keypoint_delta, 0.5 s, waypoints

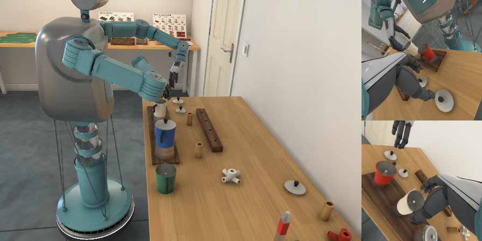R -81 579 1304, 0 100 -2, 92 0 39, 79, tips 15 -1 124, 21 93 125, 4 94 125. L -10 594 1566, 0 100 0, 30 0 95, 70, tips 16 -4 124, 21 -90 125, 4 -89 125. Base. Camera 1532, 2 48 88, 100 -5 0

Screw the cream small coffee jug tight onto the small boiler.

R500500497576500447424500557t500501500i500500500m500500500 L500501499504499505500500497t500500500i500499500m500499500 B500500500
